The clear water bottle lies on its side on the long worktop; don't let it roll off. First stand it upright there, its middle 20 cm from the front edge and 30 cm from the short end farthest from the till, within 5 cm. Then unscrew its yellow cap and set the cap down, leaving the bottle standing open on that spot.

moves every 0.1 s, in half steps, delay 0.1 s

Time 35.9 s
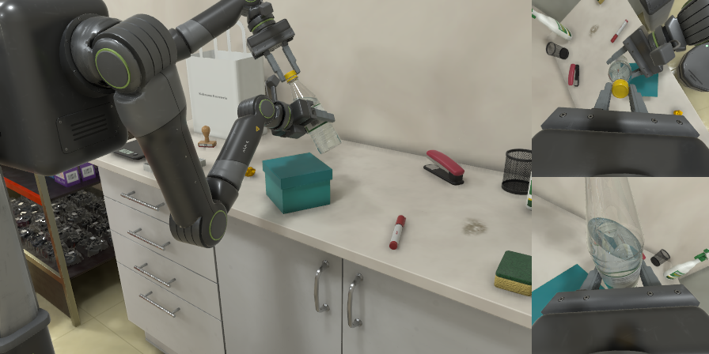C523 R531592550573535559567445450061e460610463 L512562558544584467411537475031e425542547

L491496499453408537500
L491496499453408537500
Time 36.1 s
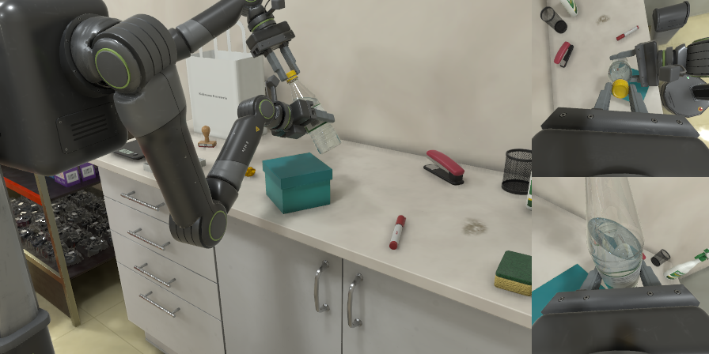C523 R530592550573535559567445450061e460610463 L512562558544584467426512434031e425542547

L491498499454408535500
L491496499456416535500
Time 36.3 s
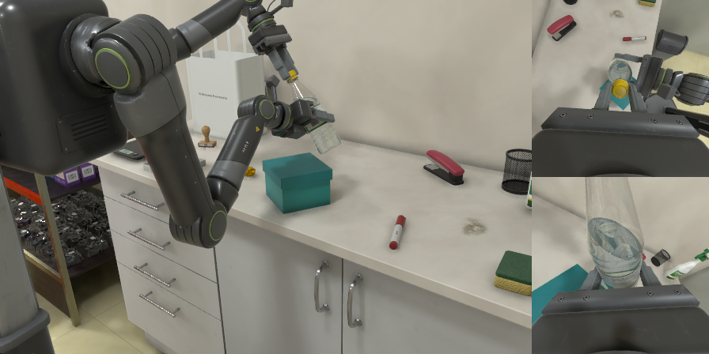C523 R530592550573535559567445450061e460610463 L512562558544584467453490412031e425542547

L491496499472446523500
hold
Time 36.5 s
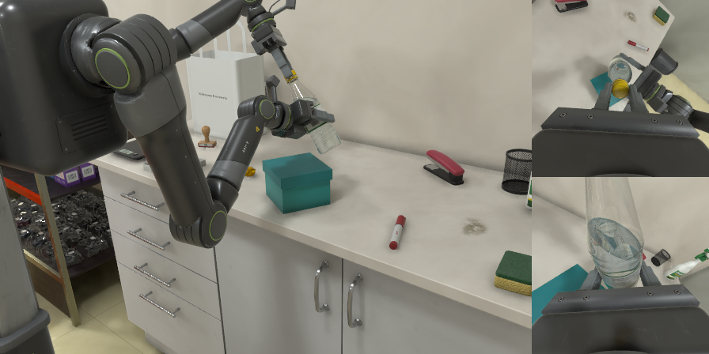C523 R530592550573535559567445450061e460610463 L512562558544584467481472406031e425542547

hold
hold
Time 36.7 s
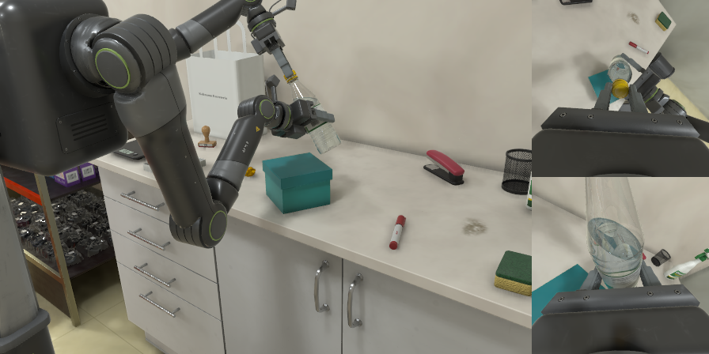C523 R530592550572535559567446450061e460610463 L512562558544584467485471406031e425542547

L491498499501500503527
hold
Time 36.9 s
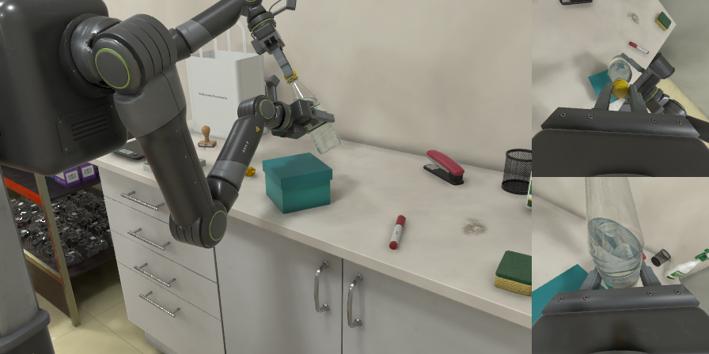C523 R530592550572535559567446450061e460610463 L512562558544584467485471406031e425542547

hold
hold
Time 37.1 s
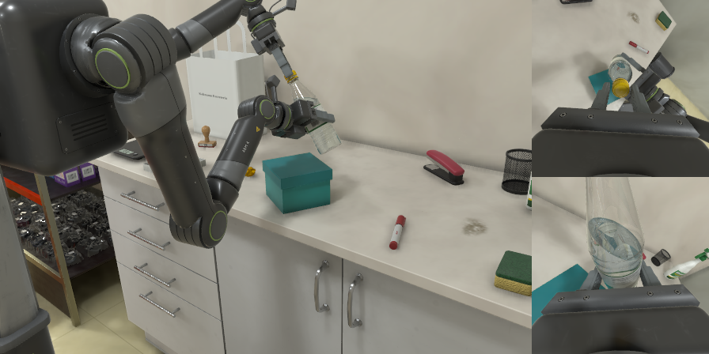C523 R531592550573535559567446450061e460610462 L512562558543584467485470406045e425542547

L492498498500500500500
hold
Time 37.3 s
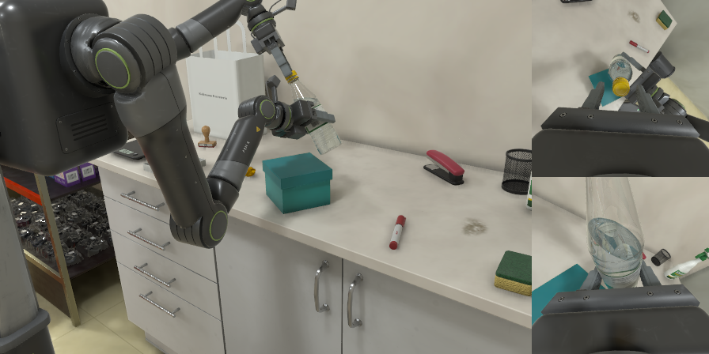C523 R531592550573535559567446450061e461610462 L512562558543584467486471406058e425541547

L487486502
L479466508
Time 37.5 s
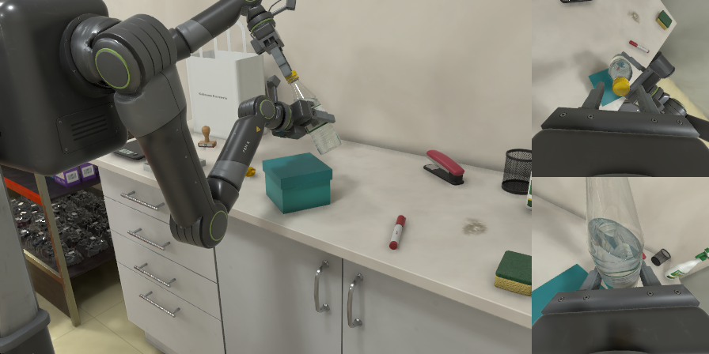C523 R531592550573535559567446450061e461610462 L511562558543584467486470406058e425542547

R511494490504504500500 L473454514
R535494472510514503500 L473456514
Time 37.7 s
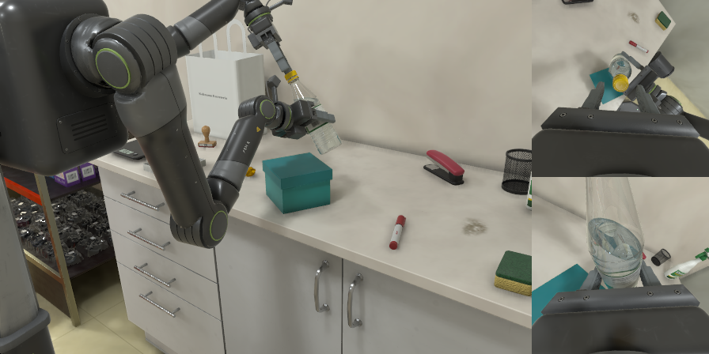C523 R531592550573535559567446449061e461610462 L509558560543584467486470406058e424541548

R557494455512522507500 L479470508
R572492445516526509500 L490486501
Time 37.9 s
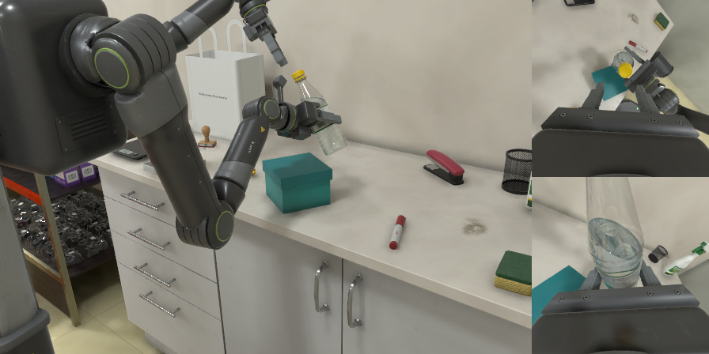C523 R536592546576534555565450443061e464610460 L507553562543584467486471406058e424539550

R579492440518530508500 L495496497
R579492440518530508500
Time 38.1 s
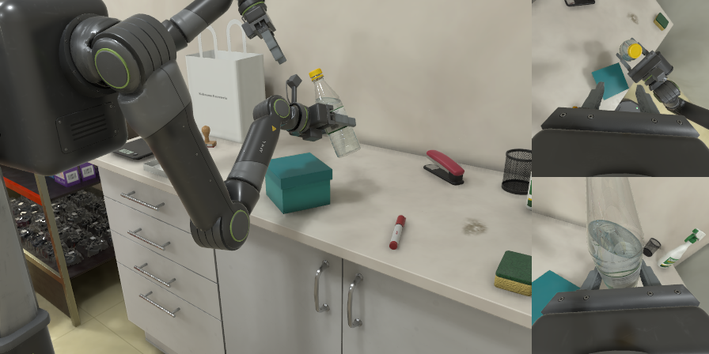C523 R545591540580534549560456433061e472609456 L507552562543584467486470406058e423539551

R577492441518530508500
R575492440518530508500
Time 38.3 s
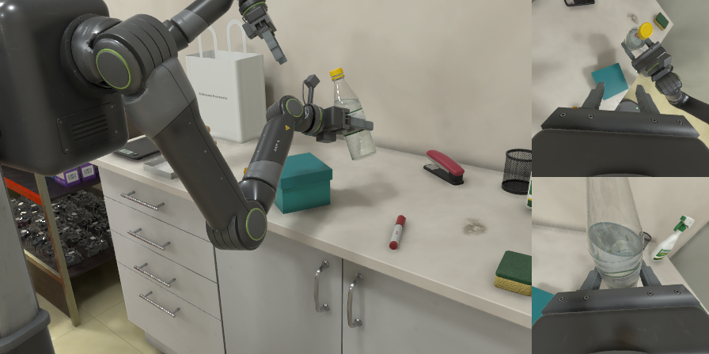C523 R552591535583534544555461426061e479607452 L507552561543584467486470406058e423539551

R575492440518530508500
R577492441517530510500
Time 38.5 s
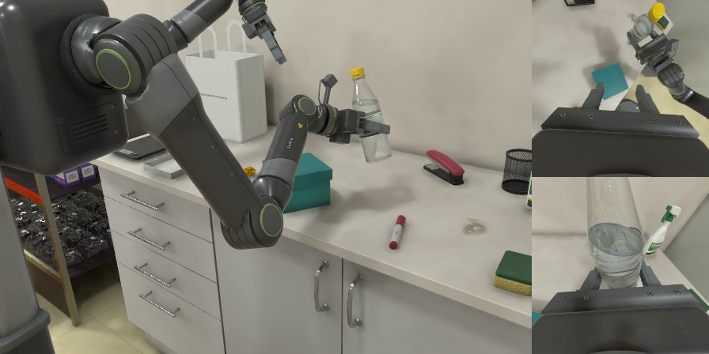C523 R563591527587534535545470416061e487604448 L507552562543584467486470406058e423539551

R577496441517530510500
R575500440518530508500
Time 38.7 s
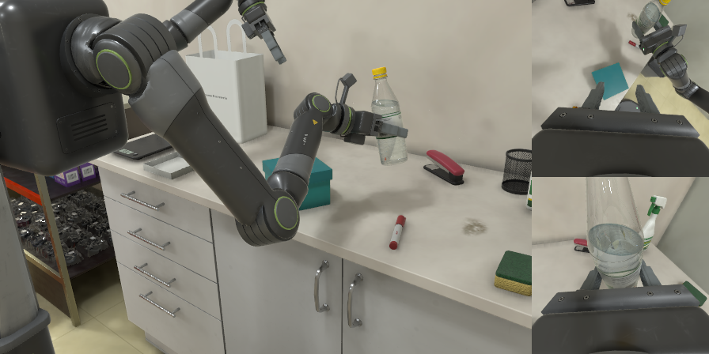C523 R570591522589535529538476411061e494600444 L507552562543584467486470406058e423539551

R572514440518528508500
R571530442518528508500
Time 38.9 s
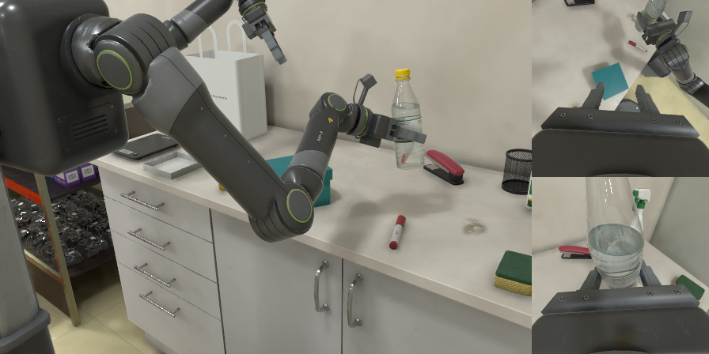C523 R581592514591537519526486405061e500596441 L507553562543584467486470406058e423539551

R563550449515524506500
R547570460510520506500
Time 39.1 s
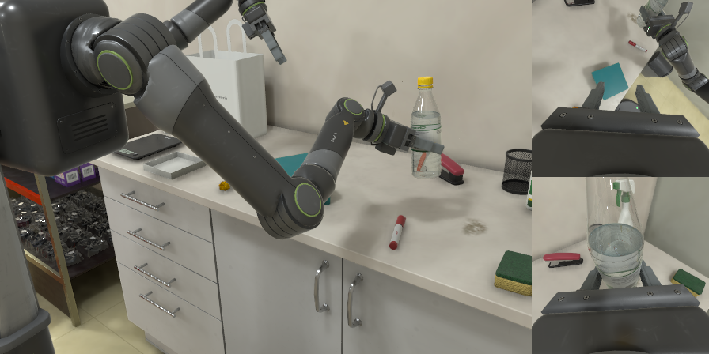C523 R590596508591539512516493402061e504593439 L507552562543584467486470406058e423539551

R531588472509514505500 L494498499
R517594482505510503500
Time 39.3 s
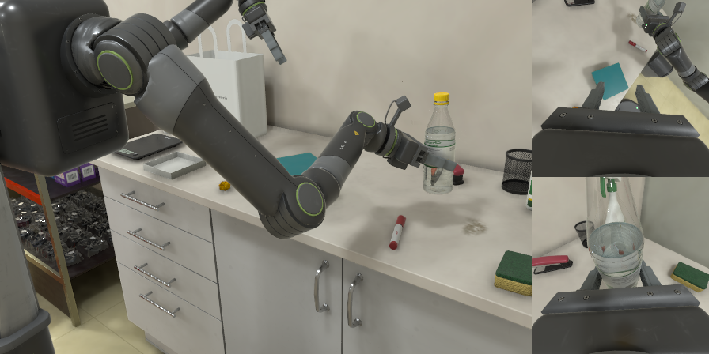C523 R594603504591541508511496401061e505593439 L507552562543584467486470406058e423539551

R510586487503506502500
R504566493503504502500
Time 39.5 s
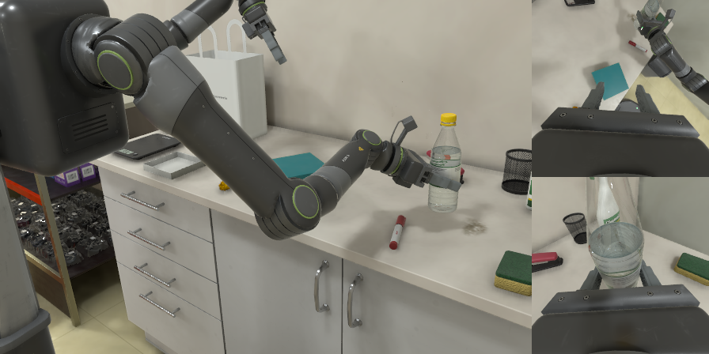C523 R597614502591542505507499400061e503594440 L507553562543584467486470406058e423539551

R500546496
R497530498
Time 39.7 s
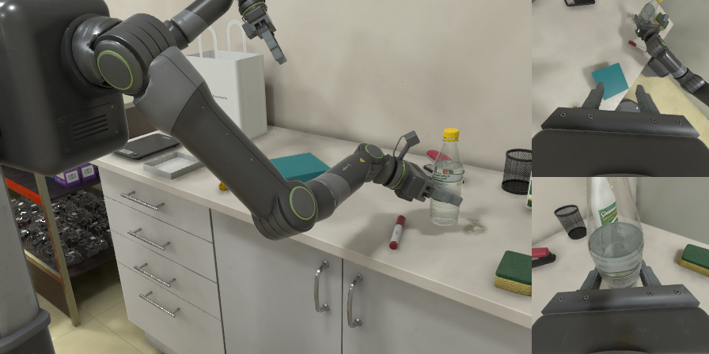C523 R598623501590542504505500400061e501595441 L507552562543584467486470406058e423539551

R496516500500500500527
R496504500
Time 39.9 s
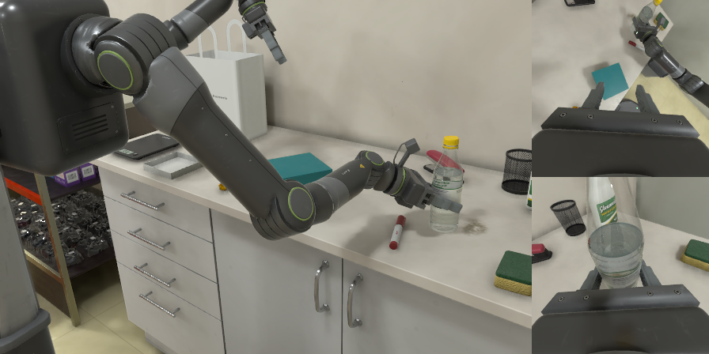C523 R599626501590542504505500400061e501596442 L507552562543584467486470406058e423539551

hold
hold
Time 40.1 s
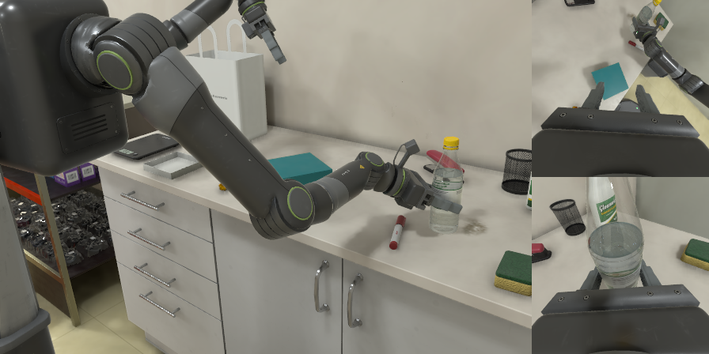C523 R599626501591542504505500400061e501596443 L507552562543584467486470406058e423539551

hold
hold
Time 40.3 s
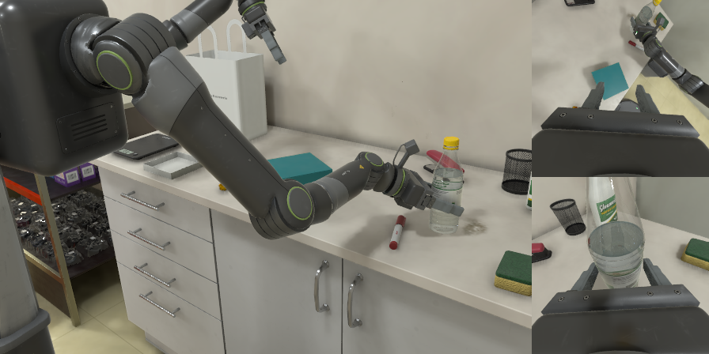C523 R598627501590542504505500400088e500596443 L507552562543584467486470406058e423539551

hold
hold
